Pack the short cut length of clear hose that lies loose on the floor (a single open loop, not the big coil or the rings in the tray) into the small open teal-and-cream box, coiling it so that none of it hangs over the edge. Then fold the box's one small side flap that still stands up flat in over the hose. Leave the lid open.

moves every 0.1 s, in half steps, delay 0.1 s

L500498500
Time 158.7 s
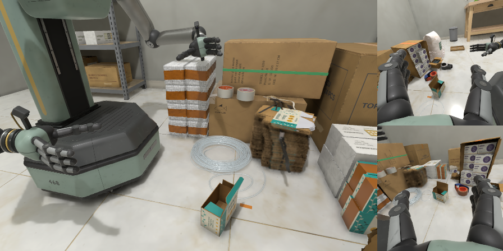C527 R431563350600507505505505400126t500425645i523574647m500574647r477574647e335510401 L506521435492506401403523509126t500576645i523426647m500426647r477426647e446513543

Li500498499r500498499
Li500490495r500490495
Li500486493r500486493
Li500480489r500480489
Li500485491r500485491
Li500487491r500487491
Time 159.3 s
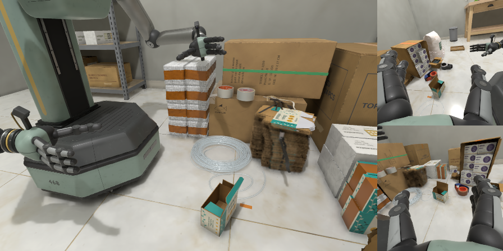C527 R431563350600507505505505400126t500425645i523574647m500574647r477574647e335510401 L506521435492507401403523509126t500576645i523407637m500426647r477407637e446513543

Li500491492r500491492
hold
Li500496497
Ri500503499r500503499
Ri500511495r500511495 Lr500499500
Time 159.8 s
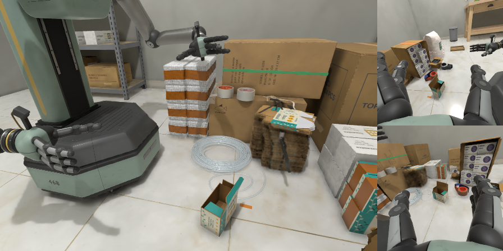C527 R431563350600507505505505400126t500425645i523574647m500574647r477574647e335510401 L506521435492507401403523510126t500576645i523397628m500426647r477398629e446513543

Ri500517491r500517491 Lr500500501
Ri500521487r500521487 Lr500500501
Ri500517489r500517489
Ri500512492r500512492
Ri500507494r500507494 Lr500499499
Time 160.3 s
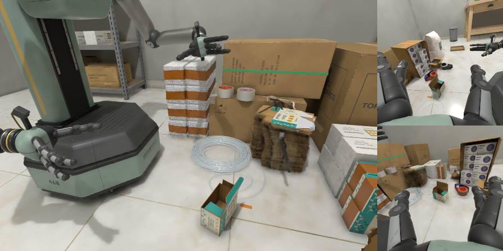C527 R431563350600507505505505400126t500424645i523597634m500574647r477597634e335510401 L506521435492506401403523510126t500576645i523397629m500426647r477398630e446513543

Ri500504496r500504496
Lr500499499
Rt500503500m500498500 L501504497503498501500t500496500m500504500
Rt500508503i500499501m500487504r500499501 L504510491505494502500t500495500m500506500
Rt500501500i500501500m500499500r500501500 L509518484510490506500t500492500m500508500
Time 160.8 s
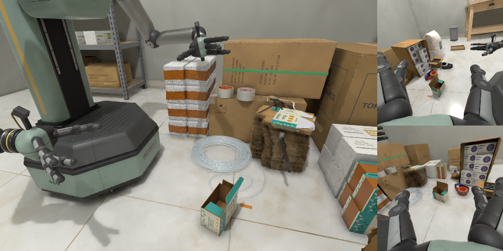C527 R431563350600507505505505400126t500427646i523602629m500570648r477602629e335510401 L506522435494508401403522508125t500572645i523397629m500430647r477399631e445513543

Rt500503499m500498499 L516528475516484509500t500496500
Rm500501498 L522536468522480511500t500494500m500506500
Rt500503499m500498499 L522542465524478512500t500493500m500505500
Rt500504499m500497499 L524542465524478512500t500491500m500507500
Rt500505500m500496500 L524542465524476512500t500492500m500508500
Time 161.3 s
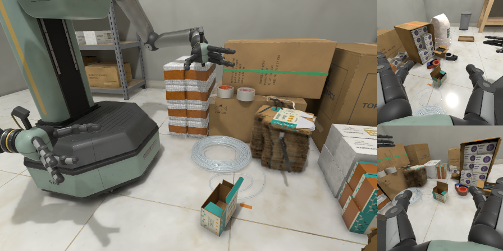C527 R431563350600507505505505400119t500431645i523603629m500567647r477603629e335510401 L512532427507525403401512496108t500564646i523398629m500438647r477399631e445516539

Rm500496500 L526542464524476512500t500493500m500510500
Rt500504500m500495500 L526542464524476512500t500494499m500511500
Rt500506500 L526542464524476512500t500494499m500511500
Rt500508500m500496500 L523540463524478512500t500493500m500511496
Rt500509500m500496500 L523540463524478512500t500493500m500511491
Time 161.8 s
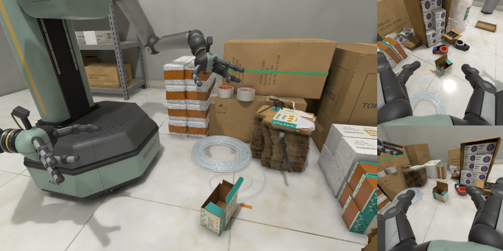C527 R431563350600507505505505400103t500439645i523603629m500560647r477603629e335510401 L520545416523550416403503475081t500553645i523398629m500455646r477399631e448520526

Rt500508500m500495500 L526542464524476512500t500492499m500507493
Rt500507500m500493500 L526542464524476512500t500492496m500505493
Rt500506500m500495500 L528542463525476514500t500491493m500504493
Rt500506500m500494500 L525542462524478512500t500491491m500507492
Rt500506500m500495500 L525542462524478512500t500491488m500509494
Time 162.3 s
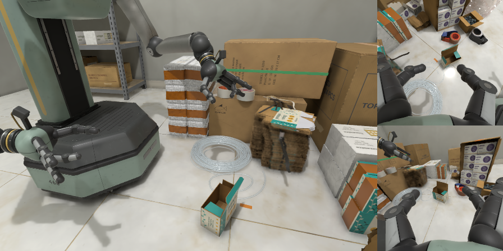C527 R431563350600507505505505400086t500448645i523603629m500553647r477603629e335510401 L527558406532570436411499455057t500541640i523398629m500467634r477399631e455521510

Rt500506500m500495500 L525542462524476512500t500490489m500510497
Rt500499500m500495500 L526540464524478512500t500491492m500510499
Rt500500499m500495500 L524540465524478512500t500493496m500510499
Rt500501500 L523536467522480511500t500495499m500505500
Rt500503500 L517530473518484509500t500496501m500505500
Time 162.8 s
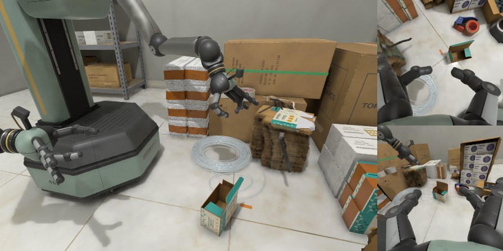C527 R431563350600507505505505400077t500451645i523603629m500546647r477603629e335510401 L534569397533585459421501439033t500529628i523398629m500479630r477399631e461518493

Ri500499501m500493500r500499501 L513520482514488504500t500495501
Rt500511500i500497503m500481498r500497503 L506510490508492502500t500493501
Rt500501500i500499500m500501500r500499500 Lt500495500
Rt500505500i500499501m500494500r500499501 Lt500495500
Rt500497500i500502498m500510501r500502498 Lt500496500
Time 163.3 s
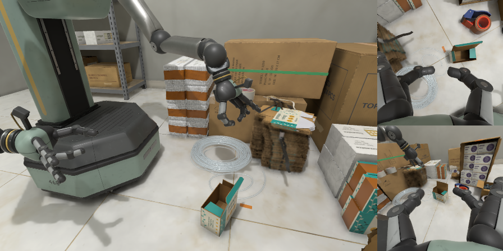C527 R431563350600507505505505400063t500457645i523601630m500538647r477601630e335510401 L536573394533589469426504433022t500522629i523398629m500483631r477399631e466514483

Lt500499499m500504499
Rm500507500 Lt500496498i500503502m500509496r500501501
Lt500500499i500500499m500501500r500498498
R498496501 L501496502t500499500m500497501
Lt500500501
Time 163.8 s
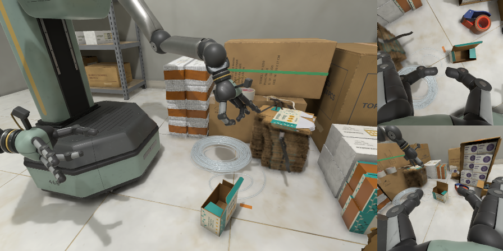C527 R431563350600507505505505400071t500455645i523601631m500544647r477601631e335510401 L536573394533589469426504433016t500519628i523402633m500486630r477400631e466514483

Ri500503497r500503497 Li500496496r500497497
hold
hold
R513492500499500503500t500502497i500502498m500498497r500502498
R532486497498498505500t500503500m500494500 Li500496496
R555476493496496509500t500514498i500499500m500479497r500499500
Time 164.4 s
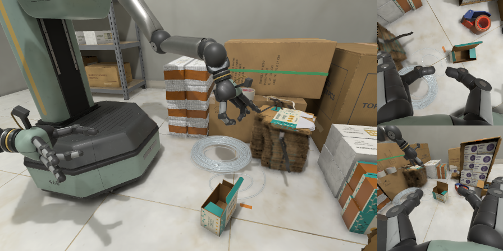C527 R433562350600508505505505400069t500456644i523600631m500543645r477600631e336511402 L536573394533589469426504433019t500519629i523402633m500483630r477400631e466514483

R574468490493494513500t500501497i500502498m500499497r500502498
R587462490493494517500t500502493i500503497m500501493r500503497
R593460487491496518500m500506493 Li500496496
R595458488491494518500t500501493m500501493
R597458487491494518500t500503492m500497493
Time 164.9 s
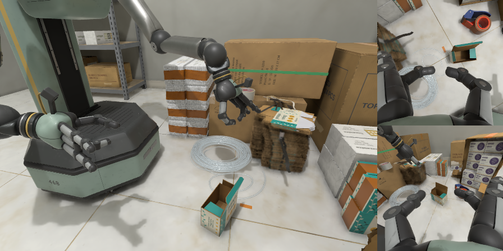C527 R455553347597522509510500400058t500461639i523598633m500536639r477598633e344517397 L536573394533589469426504433019t500519629i523402633m500483630r477400631e466514483

R595458488493494517500t500505492m500496493
R596458490493494517500t500502495m500496495 Li500496496
R594458489491494518500t500504496m500496497e572534430
R597456487491494518500t500506498m500496499
R595458488491494518500t500507500m500496500
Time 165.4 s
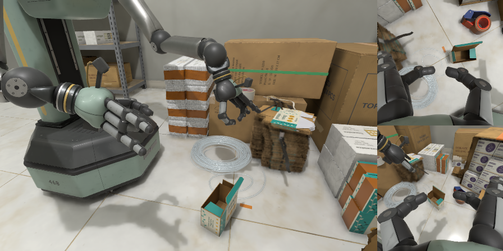C527 R482542344591539513516495401046t500467629i523598633m500531631r477598633e361526378 L536573394533589469426504433019t500519629i523403634m500483630r477400631e466514483

R596458490491494518500t500507501m500495500
R596460490491494518500t500506501m500495500 Li500496497
R596458490491494518500t500505500m500495500
R595458491491494518500t500503500m500495500
R596456490491494518500m500495500e621458409 Li500496496
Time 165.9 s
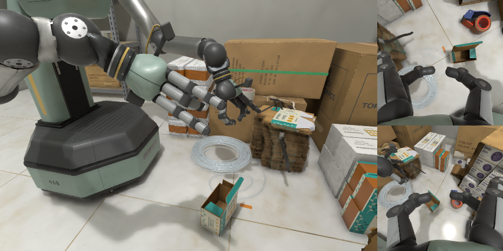C527 R506533341584553514522492403032t500475629i523598633m500525631r477598633e384527358 L536573394533589469426504433019t500519629i523402633m500483630r477400631e466514483

R590458491493494517500t500502500m500495500e607440403
R581462491492494515500t500502500e592430408 Li500496497
R562472492495496512500t500503500e569438434
R538480496498498508500t500503498i500503497m500493497r500503497e548460466
R518488500t500500499i500504496m500499500r500504496 Li500499499
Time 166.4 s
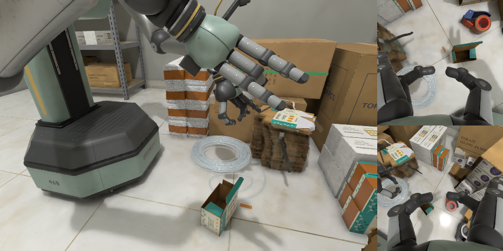C527 R529524338574566514528490404023t500478629i523598633m500519631r477598633e411512334 L536573394533589469426504433019t500519629i523399630m500483630r477400631e466514483

Rt500500499m500499499
Rt500501500i500504496m500503501r500504496
Rt500501501
L498498501
hold
R498500501i500504496r500504496 L500500500
R498506501e500510500 L500506500e505506502
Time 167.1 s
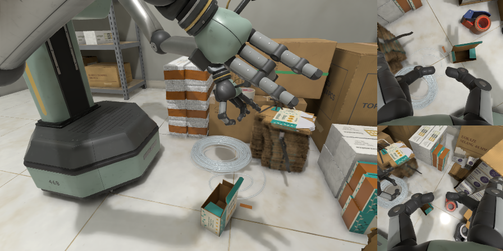C527 R531523338573567514528490405021t500479629i523598633m500518630r477598633e414509333 L536573394533589469426504433019t500519629i523398629m500483630r477400631e465514483

R499516503e503520501 L498516501e505518502
R501526502e503530501 L499526503e503530501
R500532500i500504496r500504496e503536501 L501534502e500536500
R498542501e498542501 L501544502e500540500
R498550501e495546503 L500552500e500542500
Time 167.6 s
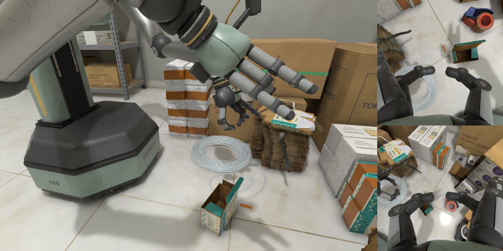C527 R531529338573567514528490405021t500480629i523597634m500518630r477597634e414515333 L536579394533589469426504433019t500519629i523398629m500483630r477400631e466520484

R498548501e497546504 L500548500e502542499
R499544503e499544503 L500542500e500542500
R499540503i500504497r500504497e500540500 L498538501e500540500
R498536501e502540499 L498538501e500540500
R500536500e503540501 L500538500e500540500
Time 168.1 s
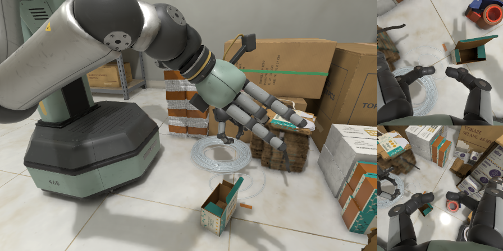C527 R531544338573567515528490405021t500480629i523598633m500518630r477598633e413530333 L536594394533589469426504433019t500519629i523398629m500483630r477400631e466534484

R500536500i500504496r500504496e503540501 L500536500e502540499
R498540501e502542499 L500538500e500540500
R498540501i500504497r500504497e500542500 L500540500e500542500
R501540502e501542502 L498542501e500542500
R501538502e503540501 L498540501e500542500
